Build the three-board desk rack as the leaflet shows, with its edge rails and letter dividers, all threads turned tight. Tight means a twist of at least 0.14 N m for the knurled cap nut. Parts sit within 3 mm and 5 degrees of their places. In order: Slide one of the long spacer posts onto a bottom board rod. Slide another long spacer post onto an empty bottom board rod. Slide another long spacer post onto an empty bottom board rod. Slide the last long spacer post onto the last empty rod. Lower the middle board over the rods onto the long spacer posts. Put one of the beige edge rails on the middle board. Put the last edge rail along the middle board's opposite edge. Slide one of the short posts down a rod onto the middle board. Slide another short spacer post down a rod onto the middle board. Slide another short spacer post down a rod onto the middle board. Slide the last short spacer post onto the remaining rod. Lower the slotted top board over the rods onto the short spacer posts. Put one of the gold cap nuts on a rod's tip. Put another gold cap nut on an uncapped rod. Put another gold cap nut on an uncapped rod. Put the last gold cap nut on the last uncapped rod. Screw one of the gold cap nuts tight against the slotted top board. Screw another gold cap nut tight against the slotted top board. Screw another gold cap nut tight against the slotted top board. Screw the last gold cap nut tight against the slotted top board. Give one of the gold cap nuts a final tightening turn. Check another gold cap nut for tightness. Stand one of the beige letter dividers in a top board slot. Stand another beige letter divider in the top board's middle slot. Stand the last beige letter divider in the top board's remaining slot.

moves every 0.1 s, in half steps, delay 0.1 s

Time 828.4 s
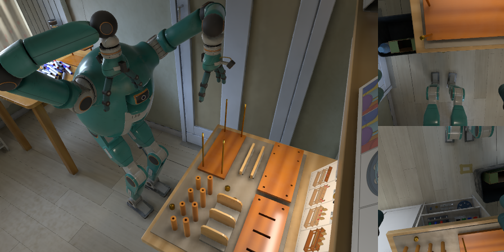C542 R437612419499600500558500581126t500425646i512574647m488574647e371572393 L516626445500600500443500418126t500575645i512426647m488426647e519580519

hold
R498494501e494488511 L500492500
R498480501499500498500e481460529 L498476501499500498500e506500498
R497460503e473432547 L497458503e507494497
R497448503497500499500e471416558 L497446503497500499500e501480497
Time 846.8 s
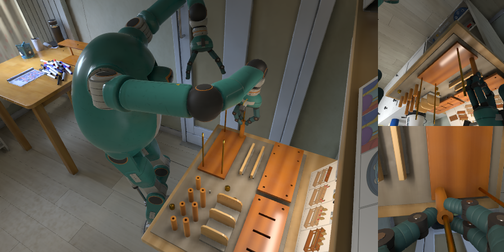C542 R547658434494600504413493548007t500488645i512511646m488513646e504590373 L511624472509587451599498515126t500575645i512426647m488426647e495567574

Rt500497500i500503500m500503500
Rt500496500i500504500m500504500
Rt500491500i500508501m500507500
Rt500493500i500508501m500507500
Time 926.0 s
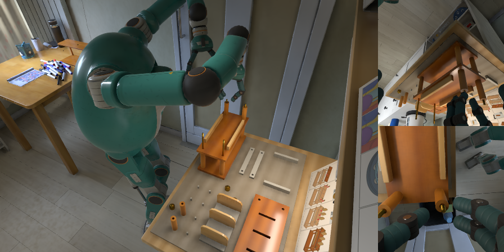C542 R530632443492600502413492548026t500478645i512522646m488521646e501577373 L511624472509587451599498515126t500575645i512426647m488426647e495566574

R458492418
R447498396502500499500e428492403
R444500389
R443500385499500498500
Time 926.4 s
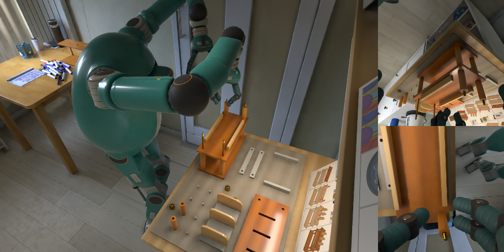C542 R521630424493600503413493548026t500478645i512522646m488521646e487576354 L511624472509587451599498515126t500575645i512426647m488426647e495566574

R444500387
R444500387
R444500387
R444502387500500500500
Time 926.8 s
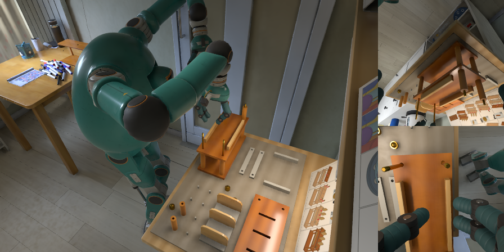C542 R509630400494600502412493548026t500478645i512522646m488521646e463576337 L511624472509587451599498515126t500575645i512426647m488426647e495566574

R444508387
R446528392497500499500
R450550399
R453570407
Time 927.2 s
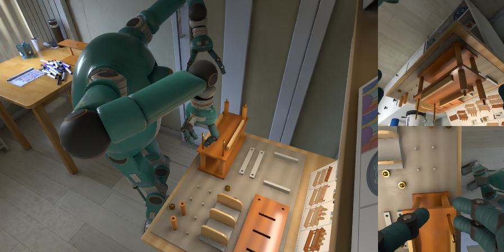C542 R498634376495600502412494548026t500478645i512522646m488521646e437575331 L511624472509587451599498515126t500575645i512426647m488426647e495566574

R457580411499500498500
R459584415
R460582419
R471570441e471500503
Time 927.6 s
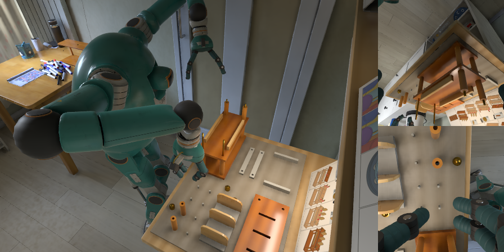C542 R489651357495600503412494548026t500478645i512522646m488521646e422573332 L511624472509587451599498515126t500575645i512426647m488426647e495566574

R482556464497500499500
R492530484
R496510495
R500500500
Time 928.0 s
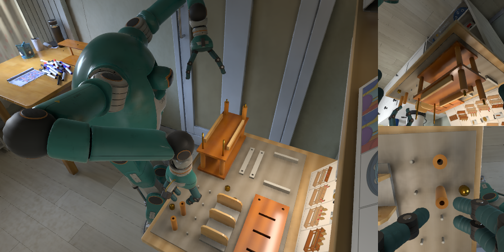C542 R485661350495600502412495548026t500478645i512522646m488521646e420573332 L511624472509587451599498515126t500575645i512426647m488426647e495566574

hold
R501504502
R501518502
R500534500
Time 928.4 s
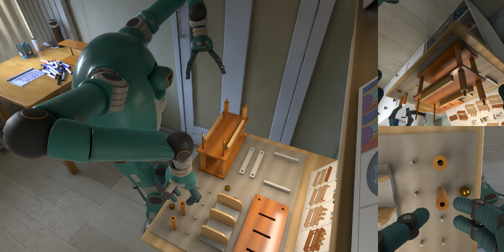C542 R485663351495600502412495548026t500478645i512522646m488521646e421574332 L511624472509587451599498515126t500575645i512426647m488426647e495566574

R499538498
R500532500
R500518500
hold
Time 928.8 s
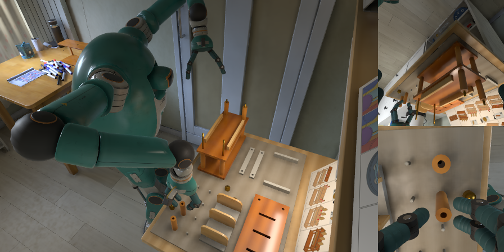C542 R485669351495600502412495548026t500478645i512522646m488521646e424575331 L511624472509587451599498515126t500575645i512426647m488426647e495566574

hold
Rt500503500i500496500m500497500
Rt500504500
Ri500496500m500496500
Rt500504500i500496500m500496500
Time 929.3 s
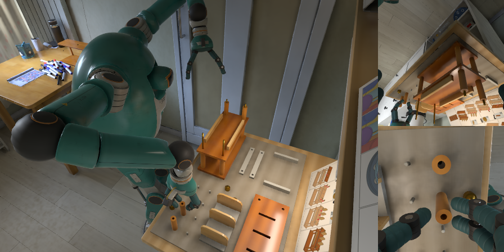C542 R485669351495600502412495548020t500481645i512518646m488519646e424575331 L511624472509587451599498515126t500575645i512426647m488426647e495566574

Rt500504500i500496500
Rt500504500i500496500m500497500
Rt500504500i500496500m500497500
Rt500504500i500496500m500497500
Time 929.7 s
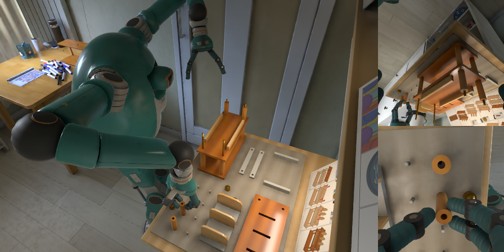C542 R485669351495600502412495548011t500486645i512514647m488515646e424575331 L511624472509587451599498515126t500575645i512426647m488426647e495566574

Rt500499500i500495500m500496500
Rt500502499i500498499m500499500
Rt500509496i500494497m500495498
Rt500516493i500491496m500491496
R500496500t500514494
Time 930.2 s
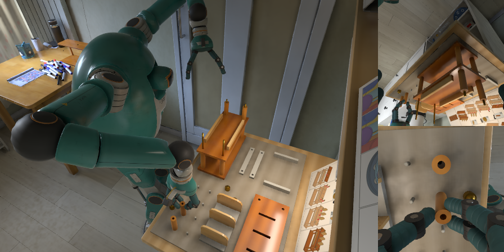C542 R485669351495600502412495548008t500487645i512512646m488513646e424575331 L511624472509587451599498515126t500575645i512426647m488426647e495566574

R501478502t500510496i500492497m500492497
R504454505
R515426516
R529410532501500502500
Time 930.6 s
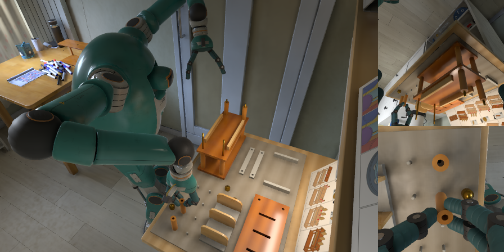C542 R486662351496600502412495548007t500488644i512511646m488513646e422573332 L511624472509587451599498515126t500575645i512426647m488426647e495566574

R546408547t500510496m500491497
R558416555t500512495i500491496m500490496
R562420562501500502500t500514494i500489496m500489496
R563420564501502504500m500488495
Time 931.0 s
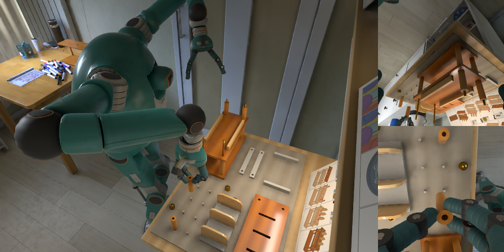C542 R496643361495600502412495548006t500489644i512511646m488513646e432575331 L511624472509587451599498515126t500575645i512426647m488426647e495566574

R562418562
R562420560e593494514
R556428558501500502500
R550440552t500511495i500491496m500490496
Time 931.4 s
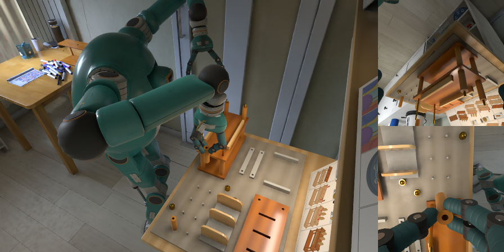C542 R509625375494600502413493549006t500489644i512511646m488513646e451574334 L511624472510587451599497515126t500575645i512426647m488426647e495566574

R548468546t500510496i500493497m500491497
R544486543t500509496m500492497
R534500534501500502500
R525506525
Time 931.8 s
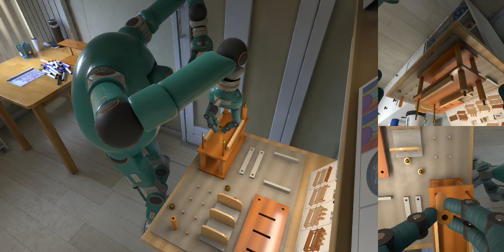C542 R518619385492600502413492549006t500489645i512511646m488513646e465574339 L511624472509587451599498515126t500575645i512426647m488426647e495566574

R513506512
R504504505499500498500
hold
hold
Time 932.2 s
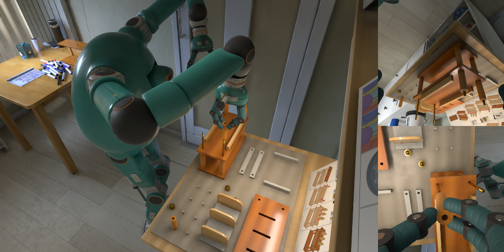C542 R521620387492600502413492549006t500489645i512511646m488513646e467575340 L511624472509587451599498515126t500575645i512426647m488426647e495566574

R499508498501500497500
R499514498
R499516498
R500514500
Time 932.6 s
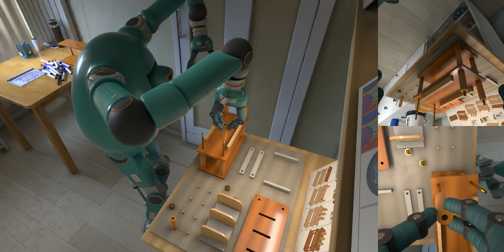C542 R521622387493600503413493549006t500489645i512511646m488513646e466575339 L511624472509587451599498515126t500575645i512426647m488426647e495566574

R500510500
hold
hold
hold
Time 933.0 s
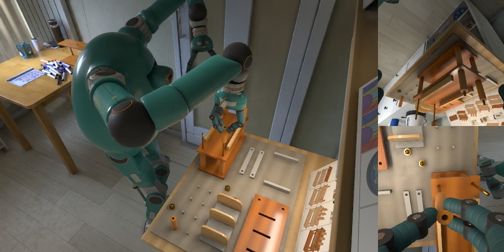C542 R521624387493600503413493549006t500489645i512511646m488513646e466576339 L511624472509587451599498515126t500575645i512426647m488426647e495566574

R500528500
R500558500
R500572500
R500570500
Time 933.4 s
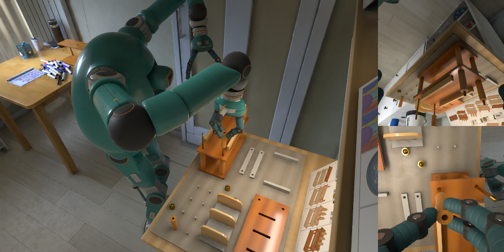C542 R521633387493600503413493549006t500489645i512511646m488513646e466579338 L511624472509587451599498515126t500575645i512426647m488426647e495566574

R500552500e499506496
R500530500e499502498
R500512500
hold
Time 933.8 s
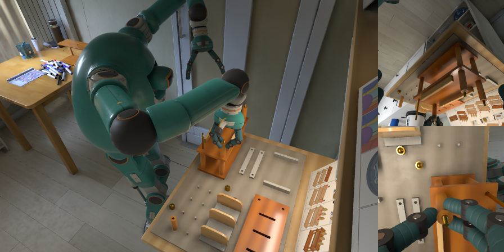C542 R521641387493600503413493549006t500489645i512511646m488513646e466580337 L511624472510587451599498515126t500575645i512426647m488426647e495566574

Rt500511495i500492497m500490496
Rt500510496i500493497
Rt500508497i500494498m500492497
Rt500503499i500498499m500497499
Rt500499500i500501500m500501500
Rt500498500i500502500m500502500
Rt500497500i500503500m500503500
